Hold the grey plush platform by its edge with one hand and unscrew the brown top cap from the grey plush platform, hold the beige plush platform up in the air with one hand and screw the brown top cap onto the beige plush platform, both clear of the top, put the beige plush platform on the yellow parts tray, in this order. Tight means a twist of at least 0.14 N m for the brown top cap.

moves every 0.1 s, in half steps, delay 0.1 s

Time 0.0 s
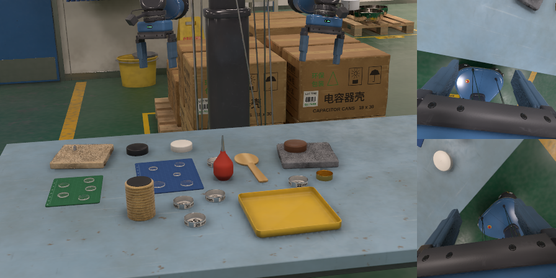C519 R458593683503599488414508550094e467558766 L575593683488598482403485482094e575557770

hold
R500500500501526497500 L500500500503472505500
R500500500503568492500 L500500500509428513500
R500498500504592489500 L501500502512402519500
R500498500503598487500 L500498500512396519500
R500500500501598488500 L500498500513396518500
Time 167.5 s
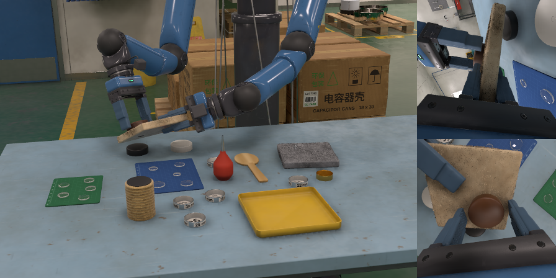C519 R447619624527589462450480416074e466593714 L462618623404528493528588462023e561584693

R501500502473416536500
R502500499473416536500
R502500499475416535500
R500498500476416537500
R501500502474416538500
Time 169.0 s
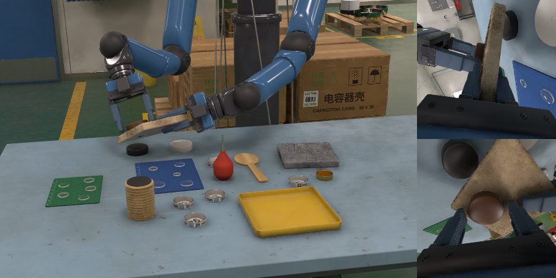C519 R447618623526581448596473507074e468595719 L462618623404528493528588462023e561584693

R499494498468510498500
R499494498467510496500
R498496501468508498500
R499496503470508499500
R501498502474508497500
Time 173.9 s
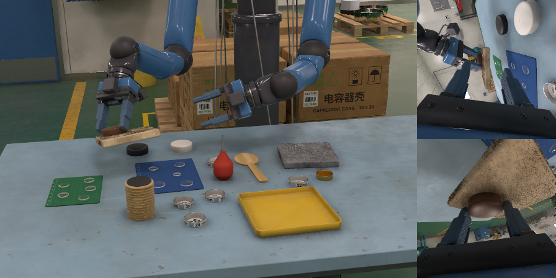C519 R433614604487573432590480462059e469594714 L486611625404527493528588462055e574592703

R466486454515530504500
R467486456513530504500
R468488458513530504500
R468488458512530505500
R469488460512530505500
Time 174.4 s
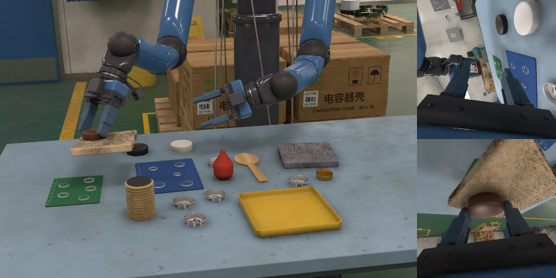C519 R424612592468580449577490437059e466584694 L486611625404527493528588463055e574592703

R474488466510524506500
R481488476504516504500
R489492487504510503500
hold
hold
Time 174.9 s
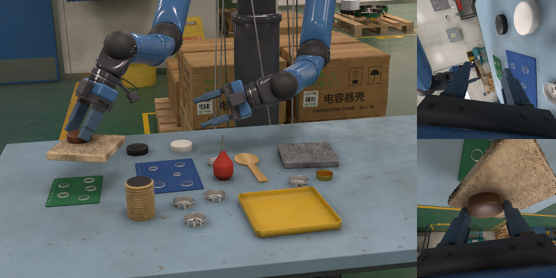C519 R417610583454582465561500421059e464571679 L486611625404527493528588463055e574592703

hold
hold
B501502504
R502498499497500499500 B505509516
B509518531
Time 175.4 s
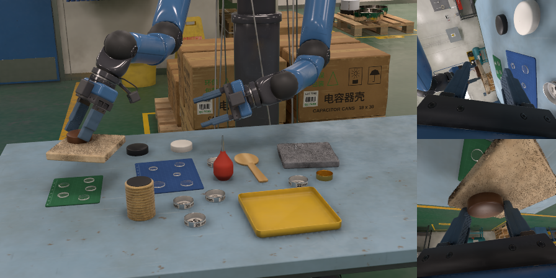C519 R417610582454582466561501420059e465571679 L487611625404527493528588463055e575592703

R510496497 B513526546
B516532558
B518537564
B518538566
B517536564
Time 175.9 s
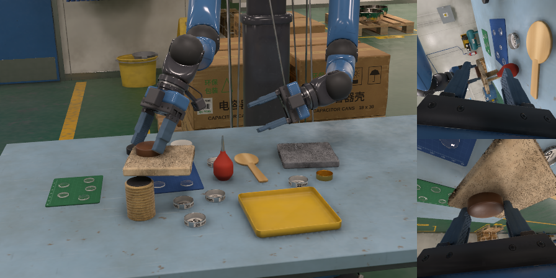C519 R467610555461582457574501433059e496572660 L528612610407527475534588469055e599592703

B514531557
R496494504 B512525546
B509518533
B505509516
hold
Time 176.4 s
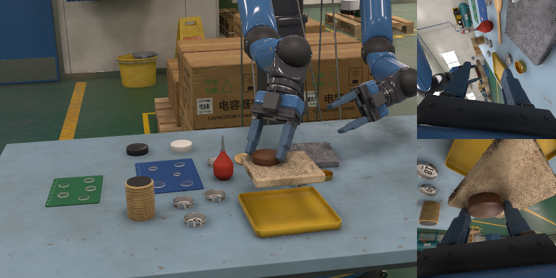C519 R525610538470581451586501449059e532572646 L574611604414527457539589476055e625592709

hold
hold
hold
hold
hold
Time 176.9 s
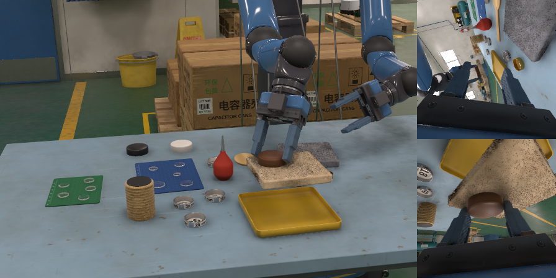C519 R525610537471582450586500450059e533572645 L574611604414527457540588476055e626592709

hold
hold
hold
hold
hold
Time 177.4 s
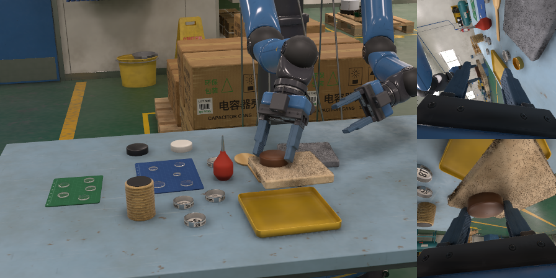C519 R526610537471582450586500450059e533572645 L574611604414527457540588476055e626592709

R501514502
R498534501
R495550503
R494554501
R495546503
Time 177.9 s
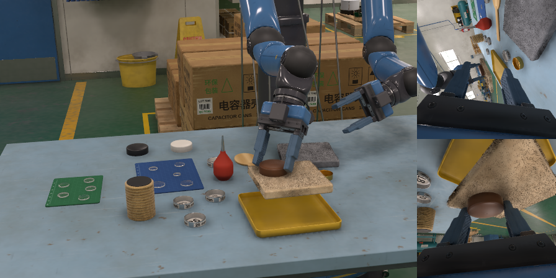C519 R526615537471582450586500450059e533572646 L575611604414527457540588476055e626592709

R496530502
R499514503
R501502502
hold
hold
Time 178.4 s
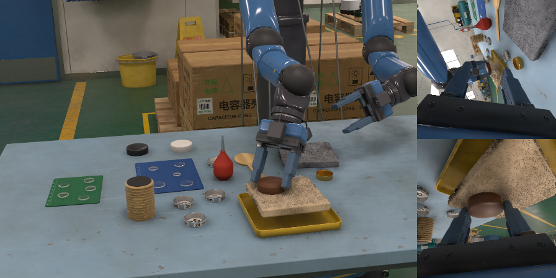C519 R525625537471582450586500450059e532572646 L575611604414527457540588476055e626592709

hold
hold
R502496499
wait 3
R501506502
R501516502
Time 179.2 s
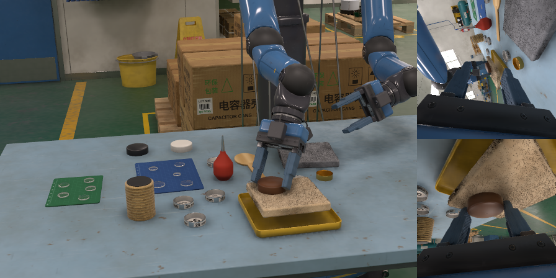C519 R525625537471582450586500450059e532572646 L574611604414527457540588476055e626592709

R501520502
R500520500
R500520500
R501516502
R501508502
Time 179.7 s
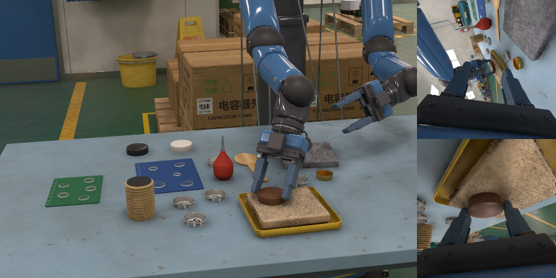C519 R525631537471582450586500450059e532571645 L574611604414527457540588476055e626592709

hold
hold
R500498500500500500526
hold
hold
hold
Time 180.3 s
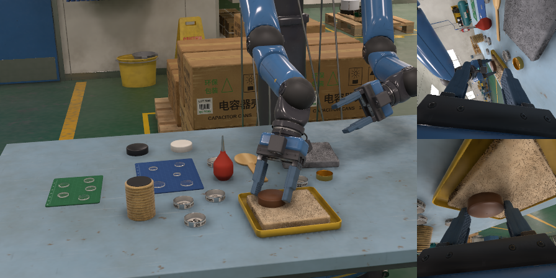C519 R525632537471582450586501450067e533571645 L574611604414527457540588476055e626592709

hold
hold
R500490500
R501470502501500497500
R503456505499504489500
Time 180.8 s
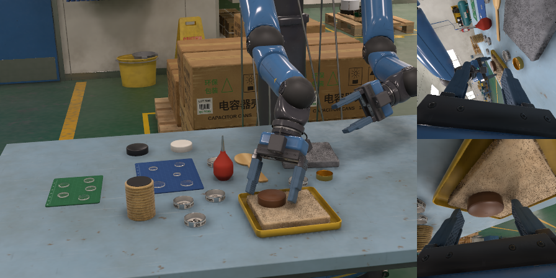C519 R525631537471582450586501450085e532571645 L574611604414527457540588476055e626592709

R504456512496506479500
R505458522496508470500
R505454533497508468500
R504456538498508470500
R504460538500508469500
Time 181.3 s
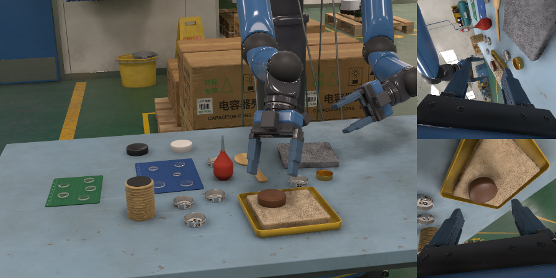C519 R526619542485585450582482445085e529577651 L574611604414527457540588476055e626592709

R505468533500506473500
R505478522502504481500
R502488513501504488500
R500494504
hold
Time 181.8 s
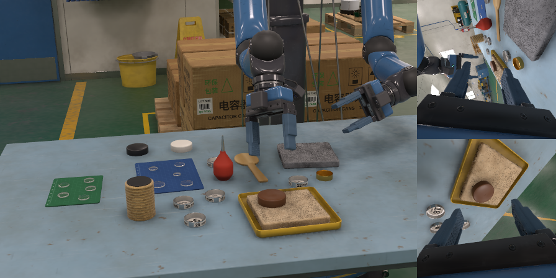C519 R527611550501586450573465441085e525582656 L574611604414527457540588476055e626592709

hold
hold
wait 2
R500502500
hold
R498500501
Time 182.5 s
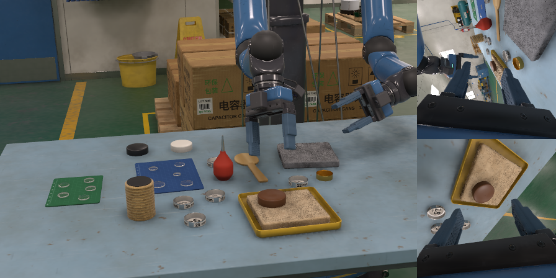C519 R527612550501586450573465441085e525582656 L574611604414527457540588476055e626592709

hold
hold
hold
hold
hold
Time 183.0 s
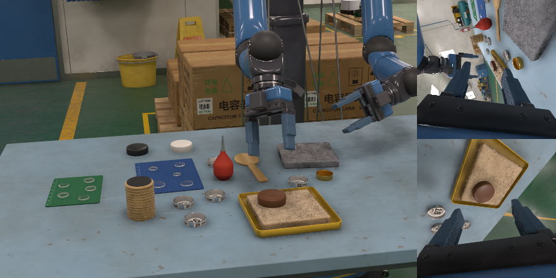C519 R527612550501586450573465441085e525582656 L574611604414527457540588476055e626592709

hold
hold
hold
hold
hold
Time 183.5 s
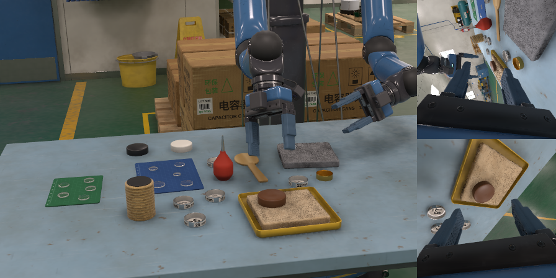C519 R527612550501586450573465441085e525582656 L574611604414527457540588476055e626592709

done
